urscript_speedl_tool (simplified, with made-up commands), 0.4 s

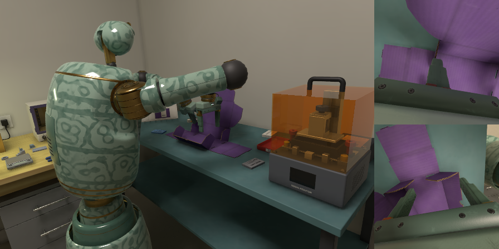R 80 321 1033, 0 100 -1, -77 -1 -63, 92. L 15 352 1252, 31 91 28, 64 2 -76, 0. Base. Camera 435, -2 28 96, 100 7 0

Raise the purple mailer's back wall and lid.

right: speedl(in_tool([0.000, 0.000, 0.000, 0.00, 0.00, 0.00]), a=5)
right: rq_move(41)
left: speedl(in_tool([-0.049, 0.002, -0.002, 0.00, 0.01, 0.00]), a=5)
left: rq_move(255)
set_base([0.000, 0.000, 0.000])
